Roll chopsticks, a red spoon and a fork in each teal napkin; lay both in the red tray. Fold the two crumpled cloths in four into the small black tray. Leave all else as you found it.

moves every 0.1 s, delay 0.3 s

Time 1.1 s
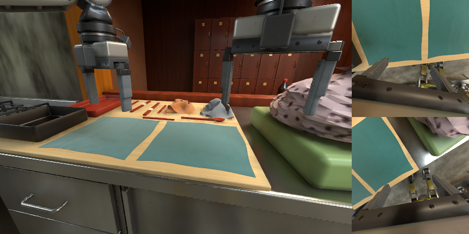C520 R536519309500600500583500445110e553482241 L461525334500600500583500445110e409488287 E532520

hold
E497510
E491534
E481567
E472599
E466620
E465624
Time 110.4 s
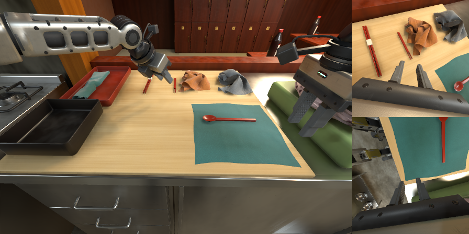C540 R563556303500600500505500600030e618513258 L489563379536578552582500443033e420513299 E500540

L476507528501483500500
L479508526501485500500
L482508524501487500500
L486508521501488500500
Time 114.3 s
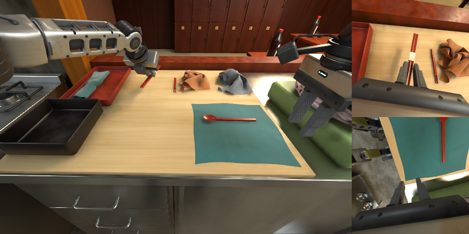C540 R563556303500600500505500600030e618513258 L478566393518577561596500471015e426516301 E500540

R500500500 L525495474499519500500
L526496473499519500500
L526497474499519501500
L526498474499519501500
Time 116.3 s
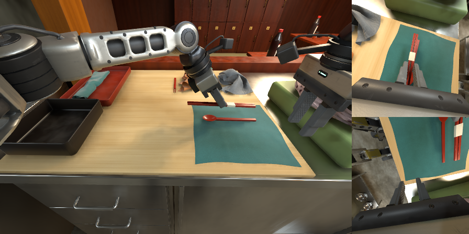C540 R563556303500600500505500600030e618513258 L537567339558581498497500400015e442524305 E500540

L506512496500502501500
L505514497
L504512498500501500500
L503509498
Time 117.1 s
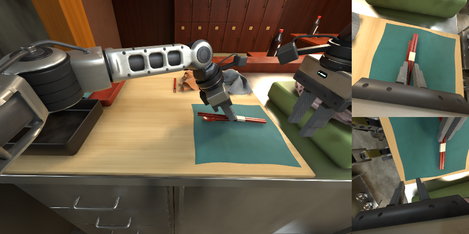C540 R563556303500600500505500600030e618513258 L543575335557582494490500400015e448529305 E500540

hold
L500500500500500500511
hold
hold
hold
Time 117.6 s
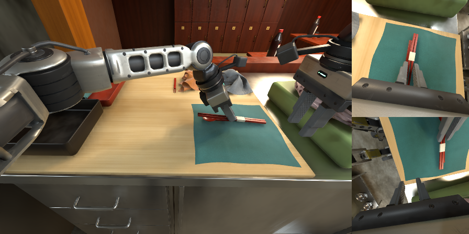C540 R563556303500600500505500600030e618513258 L543575335557582494490500400026e448529305 E500540

hold
hold
L498493501500500500496
L497486501500499500500
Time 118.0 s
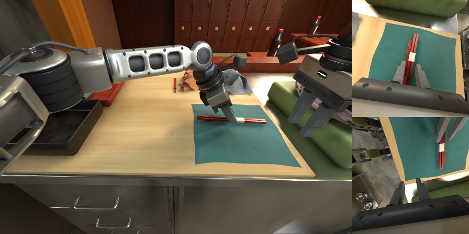C540 R563556303500600500505500600030e618513258 L543575335557582494490500400026e448529305 E500540

L495481501
L493480501500498500500
L491484503500496500500e492487499
L490490504500494500500
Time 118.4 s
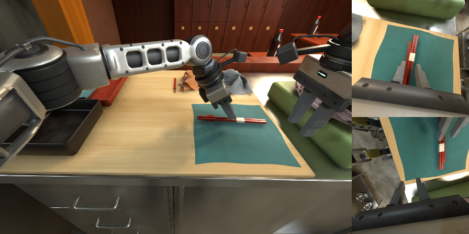C540 R563556303500600500505500600030e618513258 L542569336557582495492500400026e446526305 E500540

L487493508500492500500
L484493512500490500500
L481494515500487500500
L480495517500485500500
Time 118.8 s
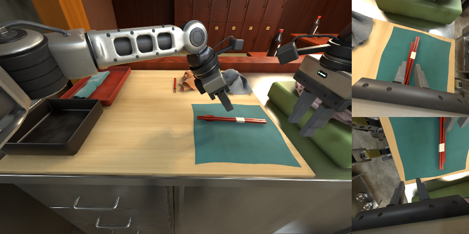C540 R563556303500600500505500600030e618513258 L538565338558582500500500400022e442522305 E500540

L479495519500483500500
L477495521500482499500e484487495
L477496522500482499500
L478497523500481500500
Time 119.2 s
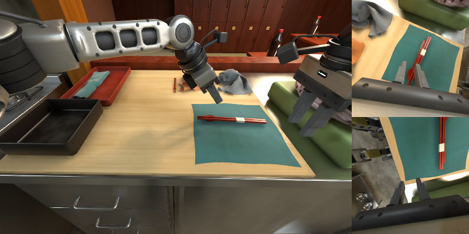C540 R563556303500600500505500600030e618513258 L529563345556582513522500402022e435518304 E500540

L479498523500481500500
L480497522501482500500
L482499521501483500500
L485499520500484500500
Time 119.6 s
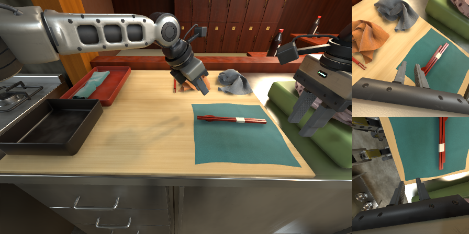C540 R563556303500600500505500600030e618513258 L519561356550581530551500414022e430514302 E500540

L486501520500483500500
L486502520501483500500e506491498
L486503521501482500500e508492498
L486503522500481499500e510495500
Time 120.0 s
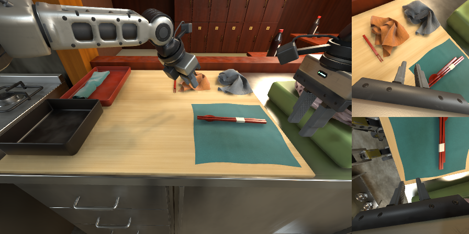C540 R563556303500600500505500600030e618513258 L512561365541581542571500430022e430511301 E500540

L486505523500481500500
L486505523501481500500
L487507522501482500500
L488507522500482500500
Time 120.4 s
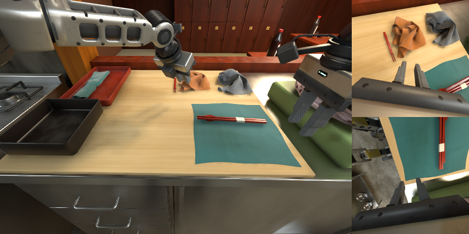C540 R563556303500600500505500600030e618513258 L506563375529581552588500452022e434509301 E500540

L490508520500483500500
L491508519501485500500
L492508517501487500500
L493508515500489500500
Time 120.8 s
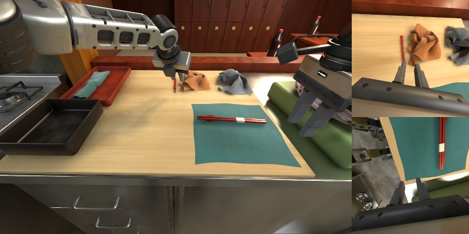C540 R563556303500600500505500600030e618513258 L502566384514580558597500476022e442511302 E500540

L496509513500492500500
L498509511500495500500
L499512509500497500500
L500514508500498500500
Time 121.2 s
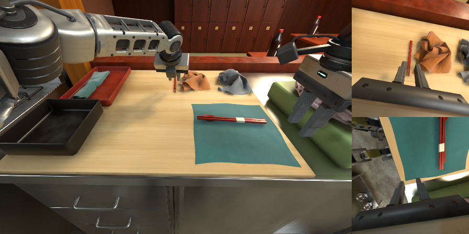C540 R563556303500600500505500600030e618513258 L499569390506580560599500490022e449516303 E500540

L500515507501498500500
L501515506
L500513504500499500500
L500509503
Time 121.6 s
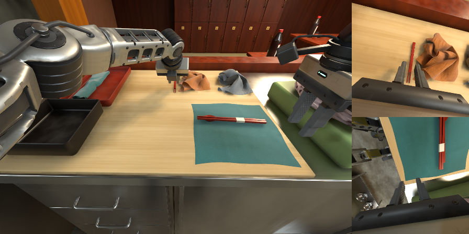C540 R563556303500600500505500600030e618513258 L499576394504580560600500494022e453522304 E500540

hold
L500501500
L500500500
hold
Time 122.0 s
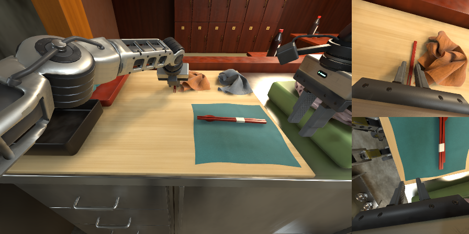C540 R563556303500600500505500600030e618513258 L499579395504580560600500494022e456526304 E500540

hold
L500500500500500500494
hold
L500500500500500500494
hold
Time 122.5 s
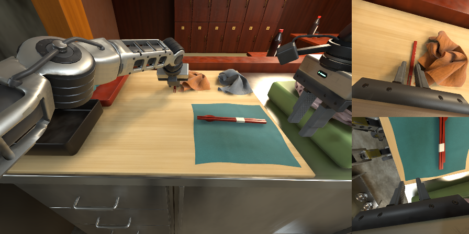C540 R563556303500600500505500600030e618513258 L499579395504580560600500494018e455526304 E500540

L500500500500500500496
hold
L500500500500500500497
hold
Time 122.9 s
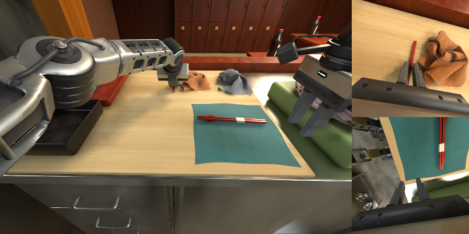C540 R563556303500600500505500600030e618513258 L499579395504580560600500494010e455526304 E500540

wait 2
L500494497e498490499
L499487493
L497480490
L497480487500501500500
L498483487500503500500
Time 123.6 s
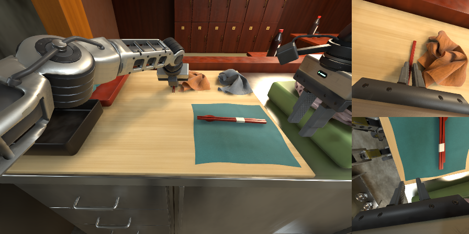C540 R563556303500600500505500600030e618513258 L499577394504580560600500494010e454522304 E500540

L501488486500504500500
L503490486500506500500
L506491485500509500500
L507493484500512500500
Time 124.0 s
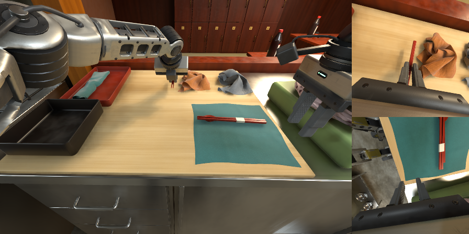C540 R563556303500600500505500600030e618513258 L498570389505580560600500492010e447514303 E500540

L509493483500514500500
L511494483499515500500e486492496
L513494483499517500500
L513495482500518500500
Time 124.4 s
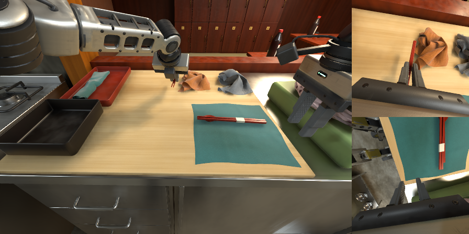C540 R563556303500600500505500600030e618513258 L501566381515580559597500474010e440509301 E500540

L514496482500519500500
L515496482500519500500
L516497482500519500500
L516498483500518500500
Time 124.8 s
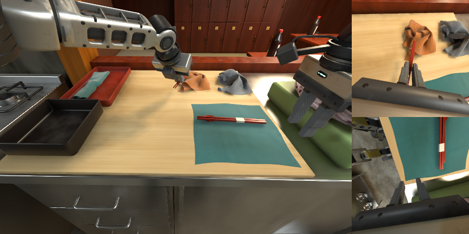C540 R563556303500600500505500600030e618513258 L506563374528580553588500453010e434508301 E500540

L515499483500517500500
L516500484500517500500
L517500484500516500500e501506502
L519501483499517500500e504506502
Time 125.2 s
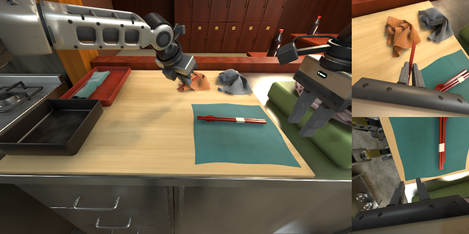C540 R563556303500600500505500600030e618513258 L513562366543580542570500429010e431511301 E500540

L522501482499518500500
L523503483500519500500
L525504482500519500500
L526504483500518500500
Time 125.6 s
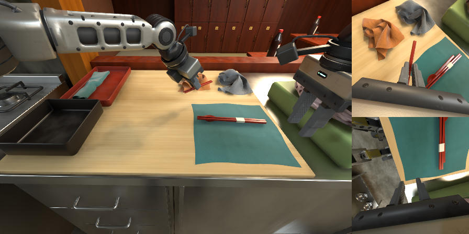C540 R563556303500600500505500600030e618513258 L520562359551580531552500415010e432514302 E500540

L527504483500518500500
L525505484500518500500
L524506485500516499500
L522506486500514499500
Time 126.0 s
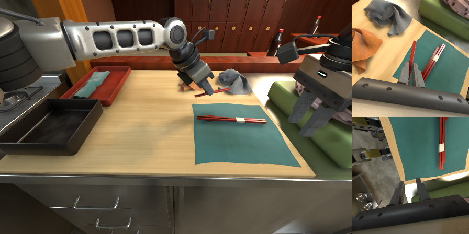C540 R563556303500600500505500600030e618513258 L531564351558580516527500404010e439520304 E500540

L519506488500512500500
L516506491500509500500e516502499
L513507493500506500500e513502499
L509508496501503500500
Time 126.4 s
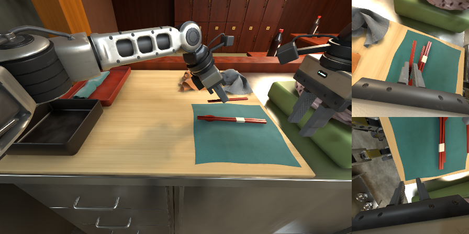C540 R563556303500600500505500600030e618513258 L541566345561580502504500400010e447526305 E500540

L507511497
L506513498500501500500
L505514498
L503512499
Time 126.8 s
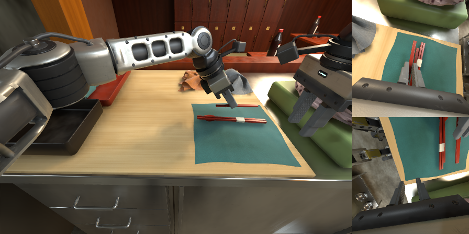C540 R563556303500600500505500600030e618513258 L546570342560580498496500400010e451527305 E500540

L502509499
hold
L500501500
hold
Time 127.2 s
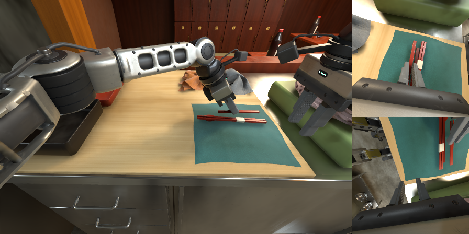C540 R563556303500600500505500600030e618512258 L547575341560580497495500400010e453530305 E500540

hold
L500500500500501500509
hold
L500500500500500500500
L500500500
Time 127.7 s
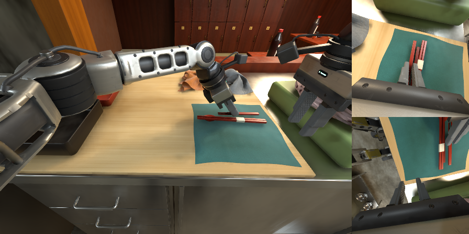C540 R563556303500600500505500600030e618512258 L547575341560580497495500400010e453530305 E500540

hold
hold
R500501506e498496502 L499494501500500501511
R500502513e496495506 L497488501
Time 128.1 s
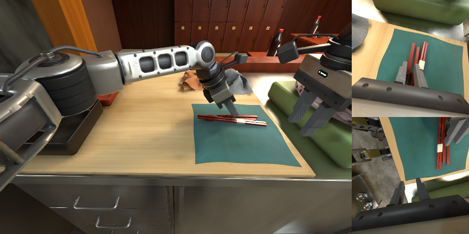C540 R563556303500600500505500600030e618512258 L547575341560580497495500400019e453530305 E500540

R500503521e493496511 L494483502500500502500
R500505527e491498515 L492483503500500503500
R500506532e489497517 L489487505500500504500
R500507535 L486494507500500505500
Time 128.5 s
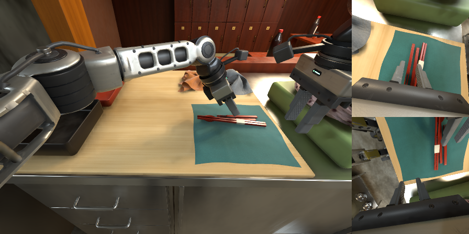C540 R563557308500600500505500600030e616511261 L546571342559581497495500400030e453528305 E500540

R499508540500500500500 L480497510500500507500
R499510544 L476498512500500508500
R499511545 L475498514500500509500
R499513543e478501524 L476499514500500510500
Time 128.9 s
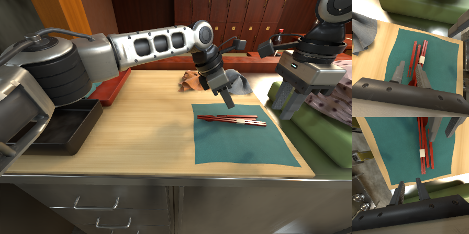C540 R563560326500600500505500600030e611510270 L539567345551586497495500400030e453524304 E500540

R500515540 L480503513501500510500
R500518536 L484508512501500510500
R500521531 L488513512500500509500
R500522526 L491517510500500508500
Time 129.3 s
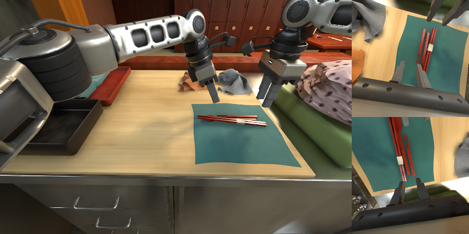C540 R564565342500600499505501600030e601512281 L530567351540592498495500400030e455522304 E500540

R500520516 L495518506500500505500
R500517507 L498515503
R500514501 L499513501500500501500
R500513500 L500512500
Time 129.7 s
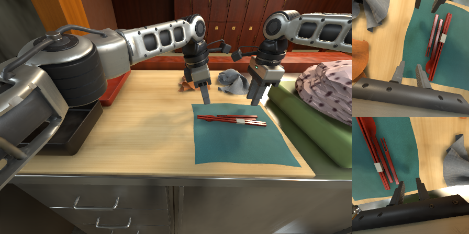C540 R564575353500600500505500600030e595517288 L526575355530595498495500400030e461525302 E500540

R501511500 L501510500
R500507501e499499500 L501507500
L500503500
R500502500
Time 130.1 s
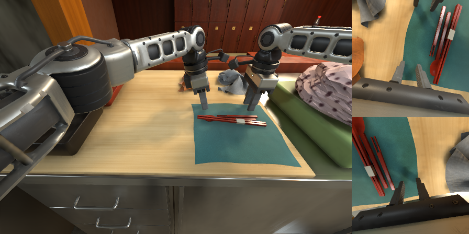C540 R564580353500600500505500600030e595519288 L526579355529596498495500400030e462527303 E500540

L500502500500500500500
hold
hold
R500502500500500500495 L500502500500500500495
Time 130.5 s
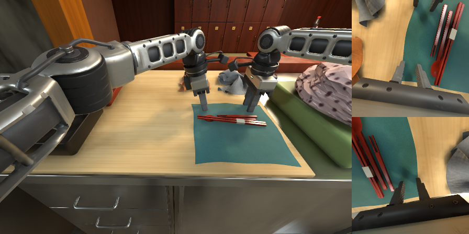C540 R564580353500600500505500600030e595518289 L526579356529596499495500400030e461528303 E500540

hold
R500502500499500500495 L500502501499500500495
hold
R500502500500500500495 L500502500500500500495
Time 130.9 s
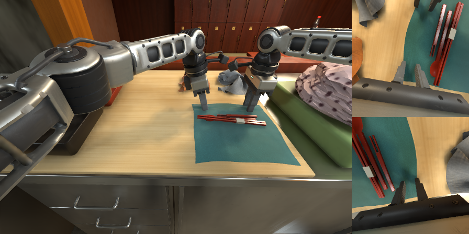C540 R564580353500600500505499600020e595518289 L526579355529596499495501400020e461528303 E500540

Le499496501
R500502500500500500495 L500502500500500500495
hold
R500502500499500500497 L500502500499500500497
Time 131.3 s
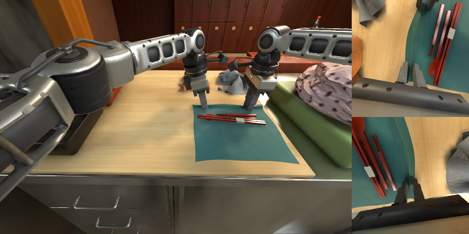C540 R564580354500600501505499600010e595519289 L526579355529596499495500400009e461527303 E500540

hold
R501502499500500500497 L500502500500500500497
hold
R500502500
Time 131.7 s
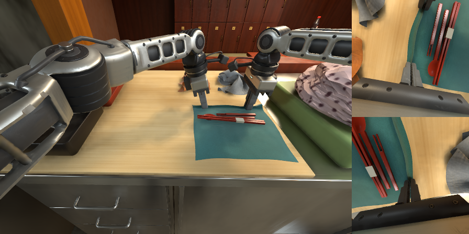C540 R564580354500600500505500600005e595519289 L526579355529596498495500400003e462527303 E500540

hold
hold
R500498499500500500504 L500498500501500500504
R500494498502500500500 L500493499502500500500
R500488497505500500500 L500487497504500500500
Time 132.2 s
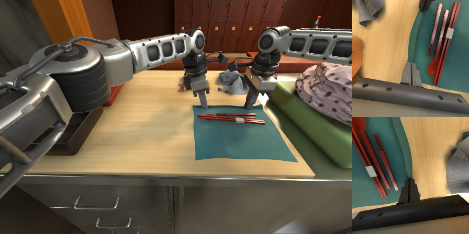C540 R564580353500600501505499600002e595519289 L526579355529596499495500400002e461527303 E500540

R500484495506500500500 L500484494506500500500
R500485494507500500500 L499485493507500500500
R500488492507500500500 L499488492507500500500
R500490489508500500500 L500489489508500500500
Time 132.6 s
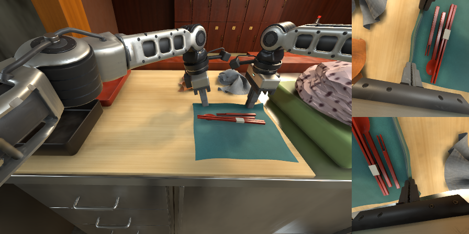C540 R564576352500600506505494600002e598516285 L526575354529595504495506400002e456523303 E500540

R500491486509500500500 L500491486510500500500
R500494484510500500500 L499494485510500499500
R500497484510500500500 L499497484509500499500e484482495
R500501484509500499500 L500499484509500500500e488482494
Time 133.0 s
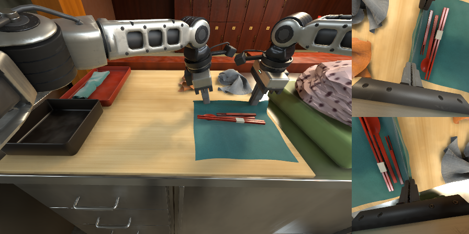C540 R564571347501598519505481598002e605514278 L526570349530594517495519402002e447516303 E500540

R500502484509500499500 L499501484509500500500
R499503485508500500500 L499502485508500500500
R499504487507500500500 L499503486507500500500
R500506488506500500500e508501488 L500504488506500500500
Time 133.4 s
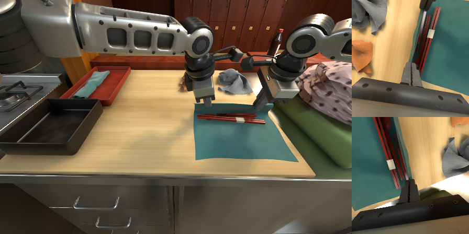C540 R563571340502594534505466594002e612515270 L525569342531590531495534406002e441509301 E500540

R500507489505500500500e507502490 L500505489505500500500
R499506491503500500500 L499504492504500500500
R499505494502500500500 L500504494
R500503497 L500502497501500500500
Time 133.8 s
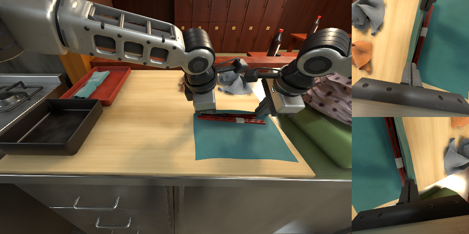C540 R563573335502591542505458590002e616517265 L525571336531587539495542409002e440506300 E500540

L500501499
hold
hold
hold
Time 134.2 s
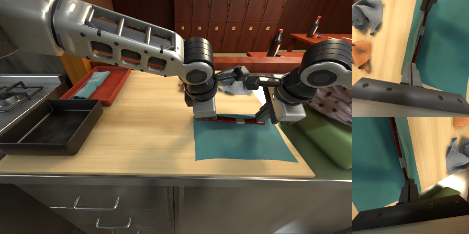C540 R563574333502590543505457590002e617518264 L525572335531586540495544410002e440505300 E500540

hold
hold
hold
R500501499501500500500 L500500499501500500500
